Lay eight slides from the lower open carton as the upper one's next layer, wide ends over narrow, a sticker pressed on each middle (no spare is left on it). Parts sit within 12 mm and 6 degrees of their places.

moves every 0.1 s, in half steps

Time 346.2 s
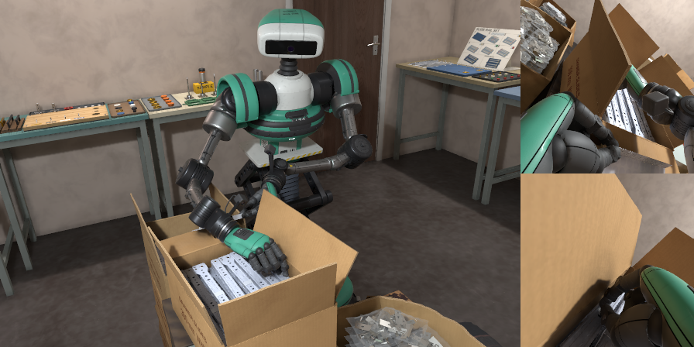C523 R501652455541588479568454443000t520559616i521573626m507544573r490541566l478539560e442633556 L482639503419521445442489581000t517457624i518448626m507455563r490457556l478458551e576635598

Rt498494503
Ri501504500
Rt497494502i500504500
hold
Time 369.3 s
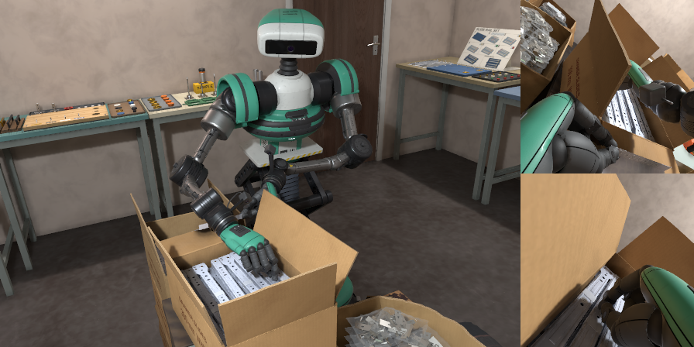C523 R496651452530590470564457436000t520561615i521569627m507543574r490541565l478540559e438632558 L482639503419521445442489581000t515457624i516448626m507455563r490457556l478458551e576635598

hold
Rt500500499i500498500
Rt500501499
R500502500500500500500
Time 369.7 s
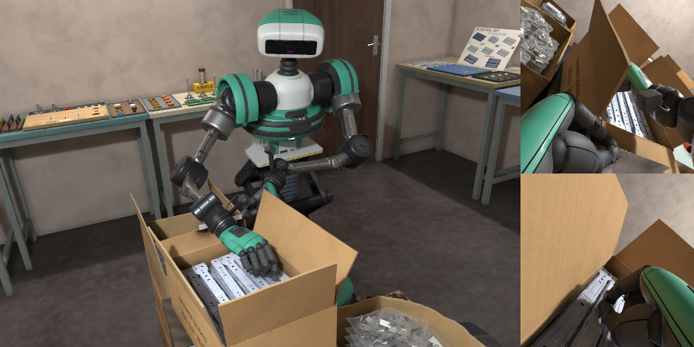C523 R496651452532589468563455437000t520561615i521569627m507543574r490541565l478540559e437632559 L482639503419520445442489581000t515457624i516448626m507455563r490457556l478458551e576635598

hold
hold
Ri500499500
hold
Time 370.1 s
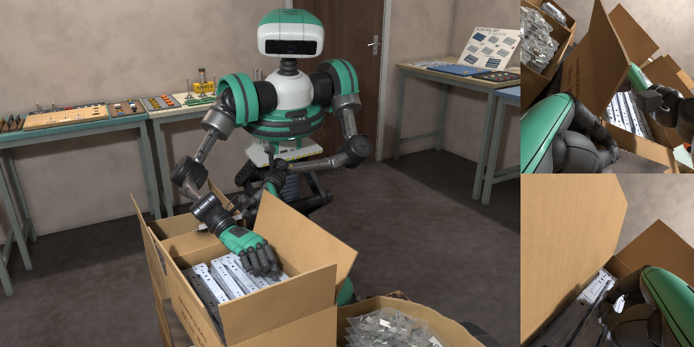C523 R496651452532589468563454437000t520561615i522569627m507543574r490541565l478540559e437632559 L482639503419520445442489581000t515457624i516448626m507455563r490457556l478458551e575635598

Rt499494503
hold
hold
Rt499495502
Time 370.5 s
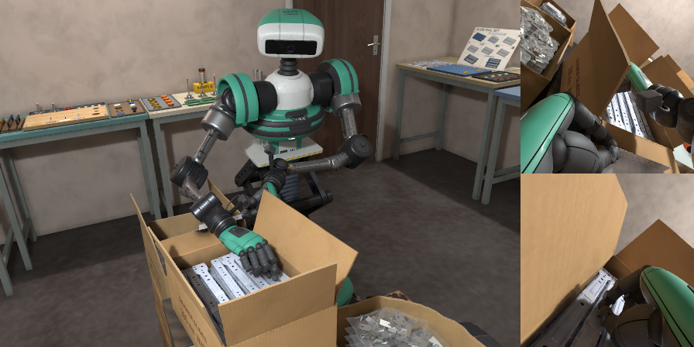C523 R496651452532589468563454437000t519557617i522569627m507543574r490541565l478540559e437632559 L482639503419520445442489581000t515457624i516448626m507455563r490457556l478458551e575635598

Rt498494503
hold
Rt498496502
hold
hold
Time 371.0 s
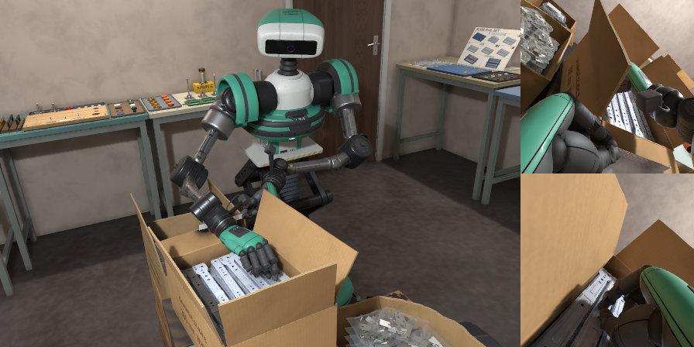C523 R496651452532589468563454437000t518555617i522568627m507543574r490541565l478540559e437632559 L482639503419520445442489581000t515457624i516448626m507455563r490457556l478458551e576635598

Rt499497501
Rt499498501
Rt499499501
Rt499500500
Rt499501500
hold
R500504500t500499501 Lt502483493
Rt500498501
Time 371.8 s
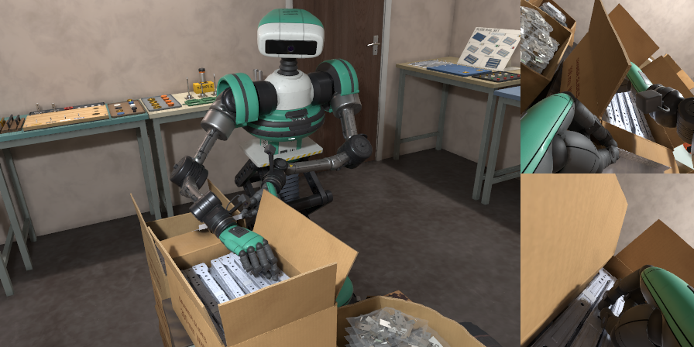C523 R496651452532589468563454437000t518556617i522569627m507543574r490541565l478540559e437632559 L482639503419520445442489581000t515457624i516448626m507455563r490457556l478458551e575635598

Rt500497502
Rt500496502
Rt500495502
R500500500500500500500t500494503
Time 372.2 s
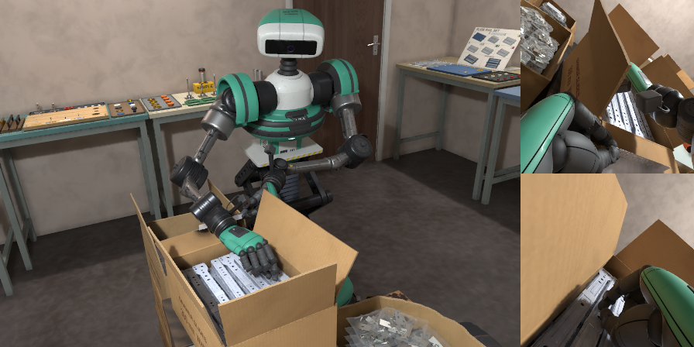C523 R496651452532589468563454437000t518556617i522569627m507543574r490541565l478540559e437633559 L482639503419520445442489581000t515457624i516448626m507455563r490457556l478458551e575635598

hold
Rt500495502
Rt500494502
hold
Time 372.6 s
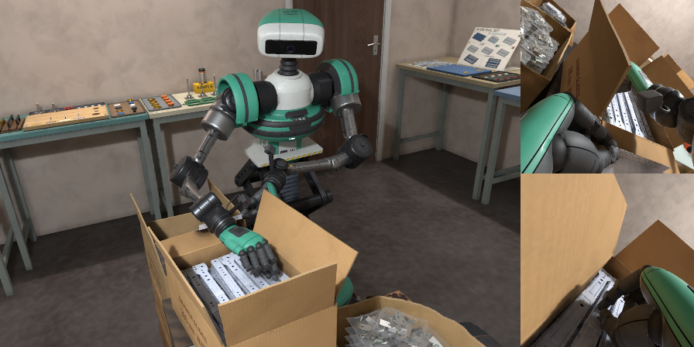C523 R496651452533589467563454437000t518554618i522568627m507543574r490541565l478540559e437633559 L482639503419520445442489581000t515457624i516448626m507455563r490457556l478458551e576635598

R500504500t500496502
R499508497501500503500t501499501
Rt501501500
R501508498t501502500
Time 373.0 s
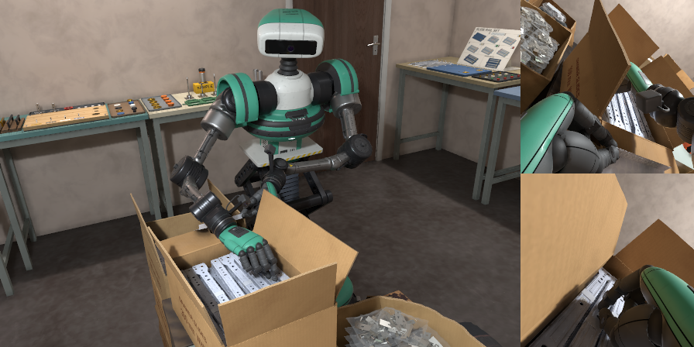C523 R496651452532589468563455437000t519555617i522568627m507543574r490541565l478540559e438632559 L482639504419520445442489581000t515457624i516448626m507455563r490457556l478458551e575635598

hold
Rt500501500
R500508500t498498501
Rt498497502
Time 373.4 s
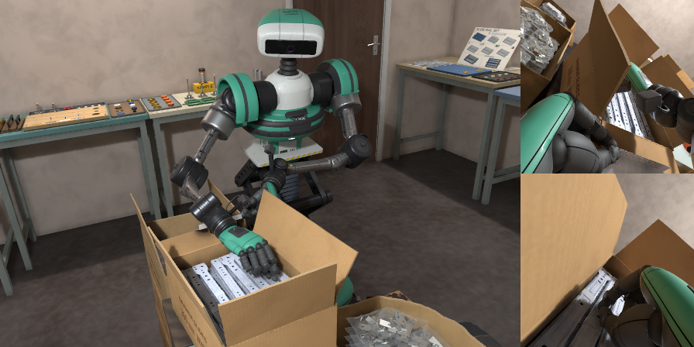C523 R496651452532589467563454437000t519556617i522568627m507543574r490541565l478540559e438632559 L482639504419520445442489581000t515457624i516448626m507455563r490457556l478458551e575635598

Rt498496502
R501510498t498495502
Rt497494502
hold
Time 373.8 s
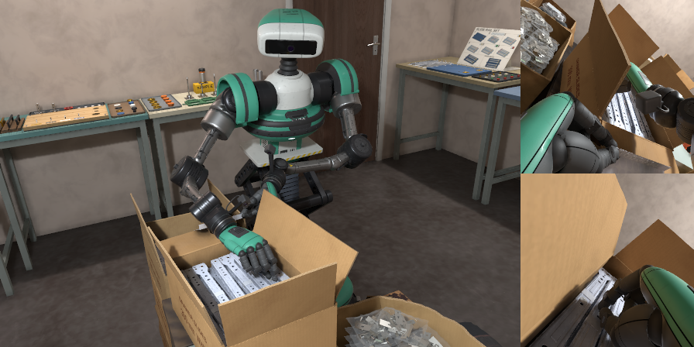C523 R496651452532589467563454437000t519556617i522568627m507543574r490541565l478540559e438632559 L482639504419520445442489581000t515457624i516448626m507455563r490457556l478458551e575635598

hold
Rt499495502i500503500
Ri499504501
Rt499496502 Lt503482493i503519492
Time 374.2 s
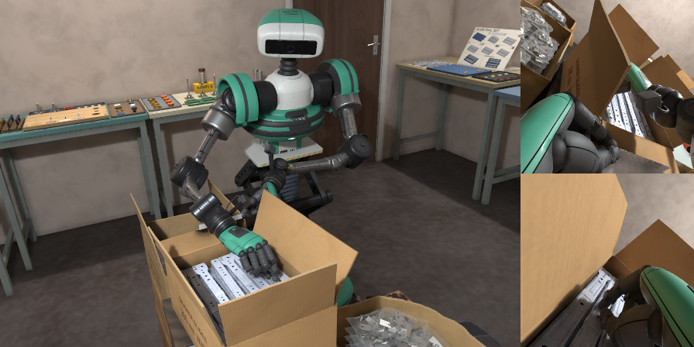C523 R496652452532589467563454437000t518556617i521571627m507543574r490541565l478540559e438633559 L482639504419520445442489581000t515457624i516448626m507455563r490457556l478458551e576635598

Rt499497501i499504500
Rt499498501i500502500
Rt500499501
Rt500500501i501502500
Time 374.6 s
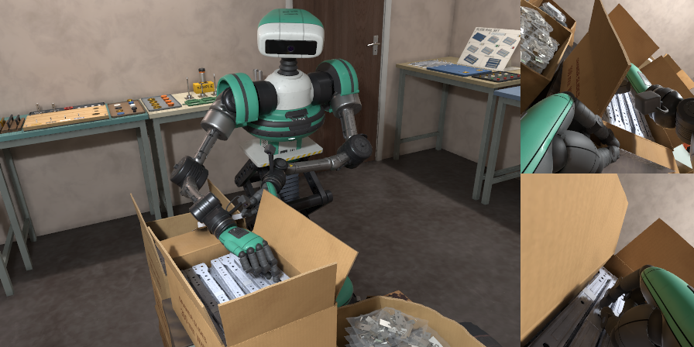C523 R496652452532589468563455437000t518557616i521574627m507543574r490541565l478540559e438633559 L482639504419520445442489581000t516457624i520448626m507455563r490457556l478458551e576635598

hold
Rt499498502
Rt499496503i501502500
Rt499494503i501502500
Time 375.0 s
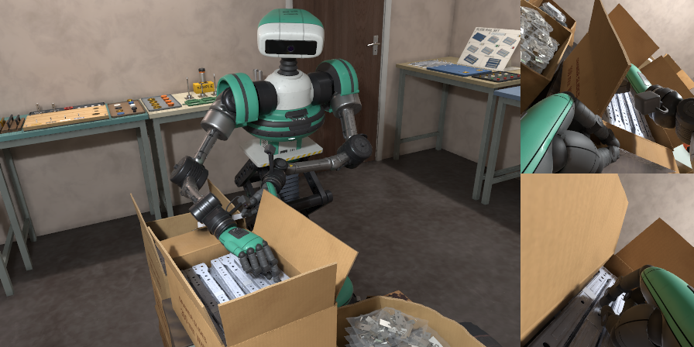C523 R496652451532589468563455437000t519558616i522576627m507543574r490541565l478540559e438633559 L482639504419520445442489581000t516457624i520448626m507455563r490457556l478458551e576635598

Ri501502500
Ri500503500 Lt503483493i500519491
R500502500t499494503
R500498500i499503500
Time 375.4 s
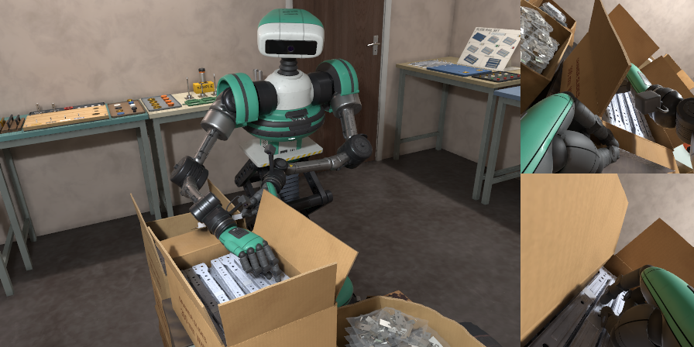C523 R496652451532589468563455437000t518557616i522579627m507543574r490541565l478540559e438632559 L482639503419520445442489581000t516457624i518448626m507455563r490457556l478458551e576635598

R501500498t499493503
R501504498i500501500
R500510500
R500514500t499496502 Lt505483493
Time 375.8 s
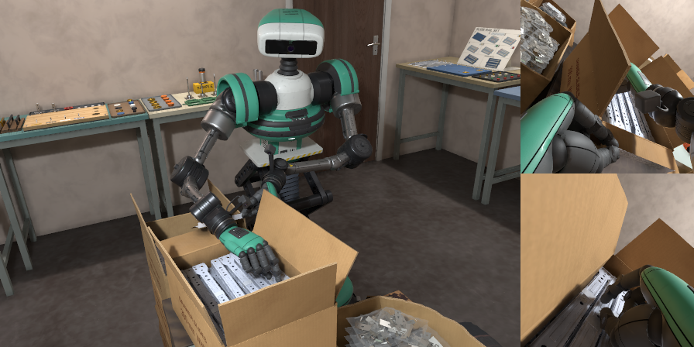C523 R496652451532589467563454437000t519556616i522580627m507543574r490541565l478540559e438632558 L482639504419520445442489581000t516457624i518448626m507455563r490457556l478458551e576635598

hold
R500512500t499497502
Rt499497502
R503510499t499497502
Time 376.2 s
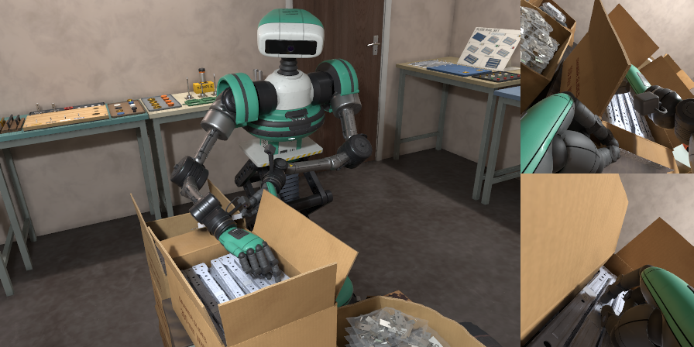C523 R496652451532589467563454437000t519559615i522580627m507543574r490541565l478540559e438633559 L482639504419520445442489581000t516457624i518448626m507455563r490457556l478458551e575635598

Rt499497503
hold
Rt499495503
Rt499492504
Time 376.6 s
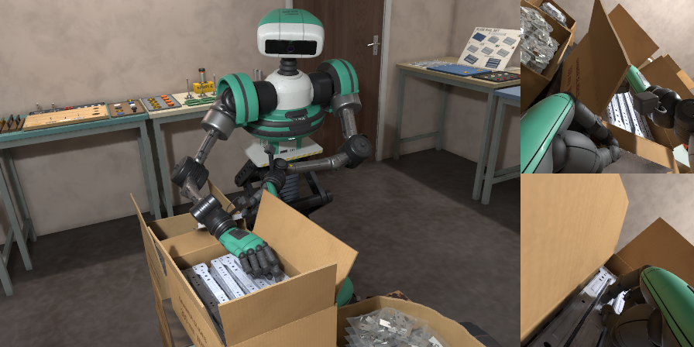C523 R496652451532589467563454437000t519560615i522580627m507543574r490541565l478540559e438633559 L482639504419520445442489581000t516457624i518448626m507455563r490457556l478458551e575635598

R500510500
R500512500i499501500
Ri500501500
R502512501
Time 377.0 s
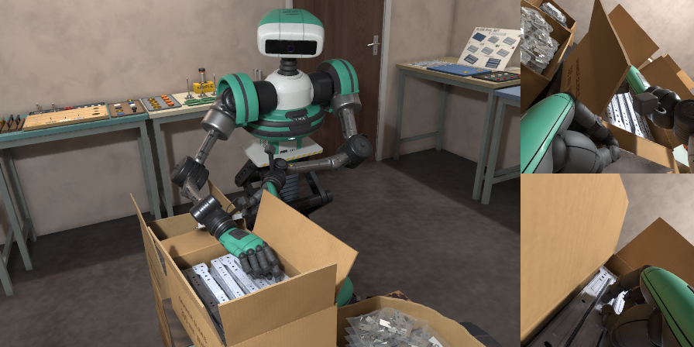C523 R496653451532589467563454437000t519560614i522581627m507543574r490541565l478540559e438633559 L482639504419520445442489581000t516457624i518448626m507455563r490457556l478458551e576635598

hold
hold
R501494498503500503500
R501478498505500504500
R497466497513500512500t499492504i500499500
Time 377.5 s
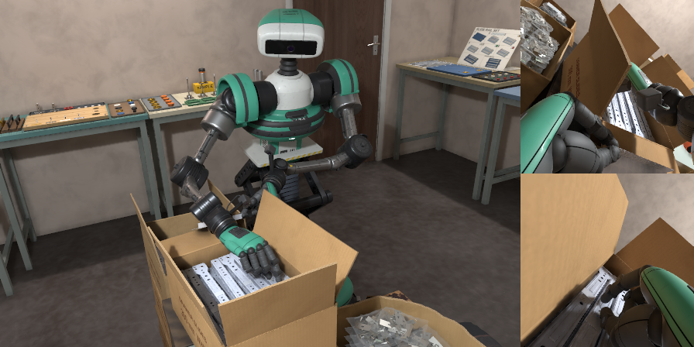C523 R496651451531590469563456436000t518554617i522581627m507543574r490541565l478540559e438632558 L482639503419521445442489581000t516457624i518448626m507455563r490457556l478458551e576635598

R493462497519498518500t499496502i500500499
R490466498517500517500t500500501i500502500
R494484500509500510500t500501500i500502499
R497496501i499502500
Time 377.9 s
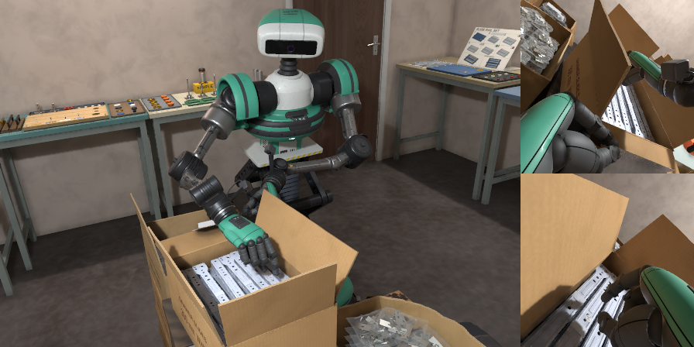C523 R494645451521595478567470432000t518552619i522582627m507543574r490541565l478540559e439625552 L482639503419520445442489581000t516457624i518448626m507455563r490457556l478458551e576635598

Ri499502500
Ri500502499
R500498500i500502499
R498492499505500504500
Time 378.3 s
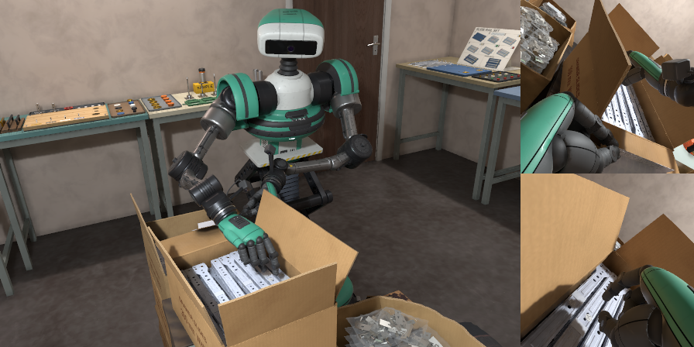C523 R494645451521596479568471432000t518552619i521585626m507543574r490541565l478540559e438625552 L482639503419520445442489581000t516457624i518448626m507455563r490457556l478458551e576635598

R496484499510500508500i500499500
R496482499508500507500
hold
hold
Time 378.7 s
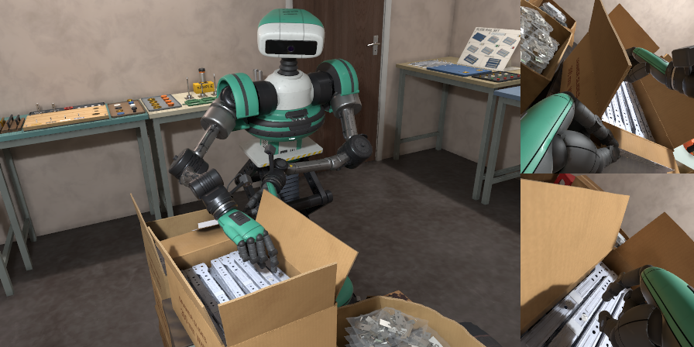C523 R493643451517597483569476431000t518552619i521584626m507543574r490541565l478540559e440623550 L482639503419520445442489581000t516457624i518448626m507455563r490457556l478458551e576635598

hold
hold
R475480524507504499500t499493503i497500500m500501500r500499501l501499501 Lt506482493
R450462549512508496500t497479506i494495500
R427448568518512492500i494489499r500499501
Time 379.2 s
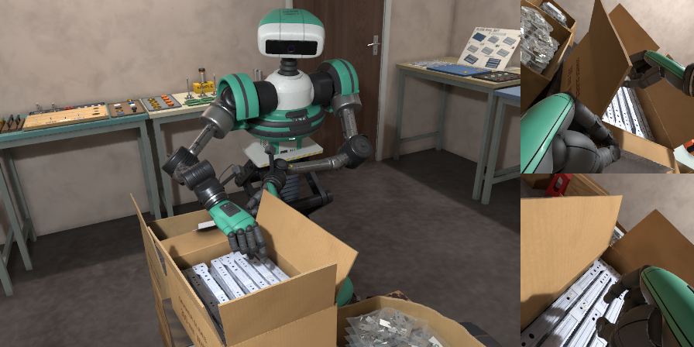C523 R487638458518598488565479427007t516540623i517581626m507544574r490540566l479539560e434621553 L483639503419520445442489581000t517457624i518448626m507455563r490457556l478458551e576635598

R421446578522514489500
R419452584526516489500i499489500
R422462587529516486500t500498500i500489500
R426468589530516484500t500502499i500498500
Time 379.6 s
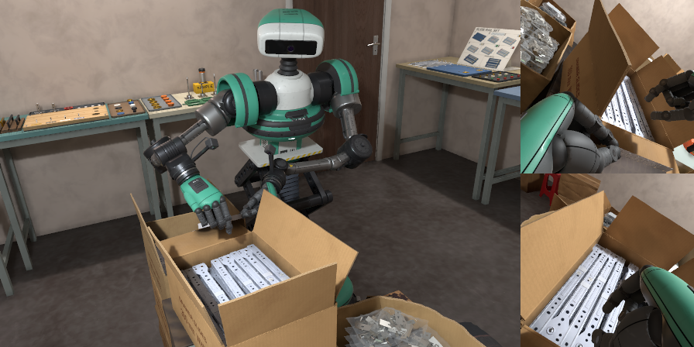C523 R470629476527596503554487417009t515532625i515567626m507544574r490540566l479539560e418617565 L482639503419521445442489581000t517457624i518448626m507455563r490457556l478458551e576635598

R428476588530516484500t501507498i501496499m500500497r500500498l500500498
R439492577526512484500t500499500i500496500m499500500r499500500l500501500
R451506558520508487500t500501499i500495499l500501500
R471508534513504494500t500503499i500493499m500500498r500501498l500501498
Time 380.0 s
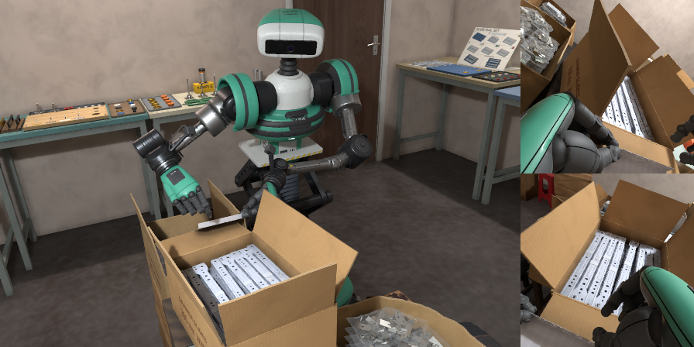C523 R459628490538592514546495411004t515534623i515563625m506544573r490540565l479539559e414623577 L482639503419521445442489581000t517457624i518448626m507455563r490457556l478458551e576635598

Rt500497500i500499500m500500501r500500501l500500501
Rt500499500i500499500m500500501r500500501l500499500
Rt500503500i500496499m500500499r500500499l500500499
R501502503500500500500t500498501i500501501m500500501r500500501l501500500
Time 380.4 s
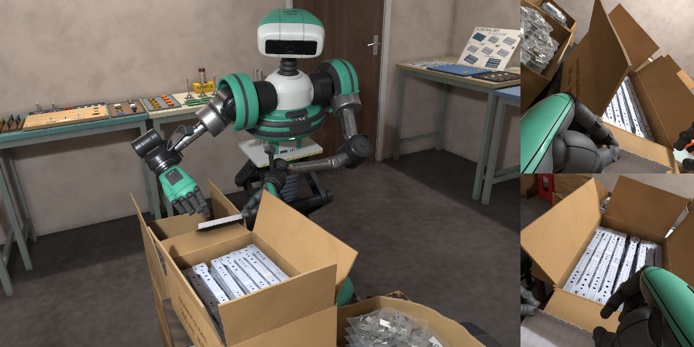C523 R459628491537592515546497411001t515536623i516559624m506544572r490540565l478539558e414623577 L482639503419521445442489581000t517457624i518448626m507455563r490457556l478458551e576635598

R501520507496504499500t500497501r500500501
R502540512494508498500l500500501
R506544513494506498500
R510534508
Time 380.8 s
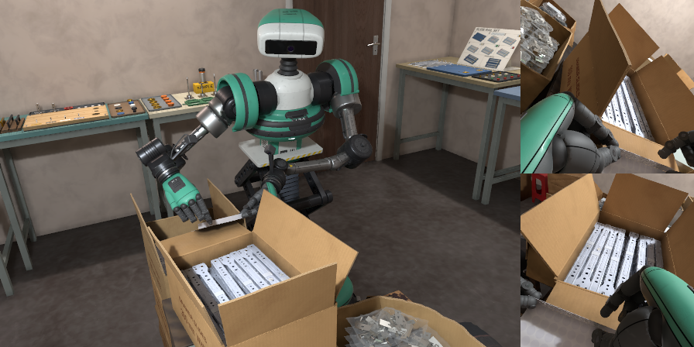C523 R460635493539592511542493410006t515532624i516563626m506543574r490540566l478539559e416630583 L482639503419521445442489581000t517457624i518448626m507455563r490457556l478458551e576635598

R507518503
hold
R500500500
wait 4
R498500499
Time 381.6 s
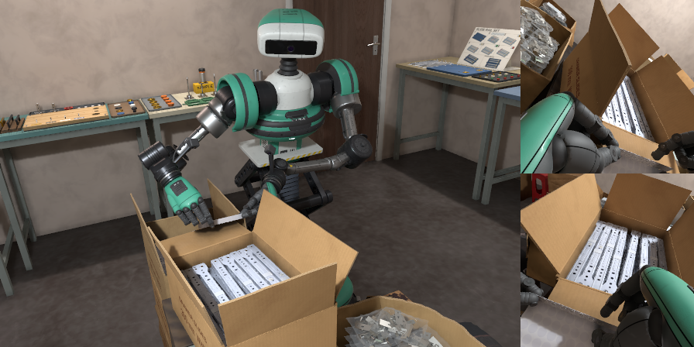C523 R460637493539592511542493410006t515532624i516563626m506543574r490540566l478539559e417631584 L482639503419521445442489581000t517457624i518448626m507455563r490457556l478458551e576635598

hold
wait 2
Rt500505500i500494500
hold
Ri501493499
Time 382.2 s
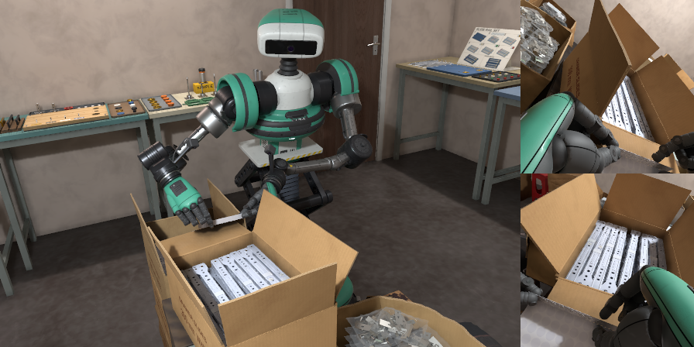C523 R460637493539592511542493410003t515534624i516560626m506544574r490540566l478539559e417631583 L482639503419521445442489581000t517457624i518448626m507455563r490457556l478458551e576635598

Rt500504500i501493499
Rt500504500i501494500
Rt500504500
Rt500504500
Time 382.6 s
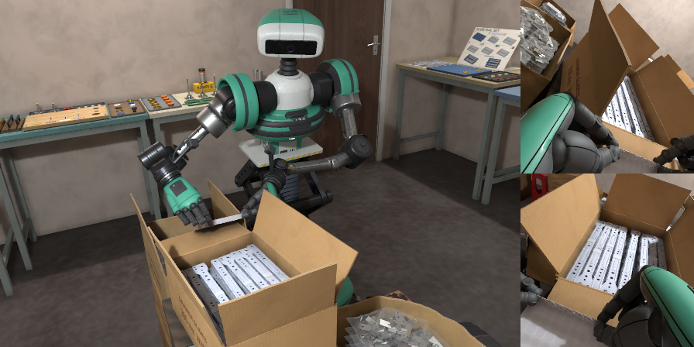C523 R460637493539592511542493410000t515539624i517553626m506544574r490540566l478539559e417631583 L482639503419521445442489581000t517457624i518448626m507455563r490457556l478458551e576635598

Rt500501499i500498499
Rt500505498i501493498m500500499r500500499l501500499
Rt500506497i501491497m500500497r500500497l501500497
Ri501492497
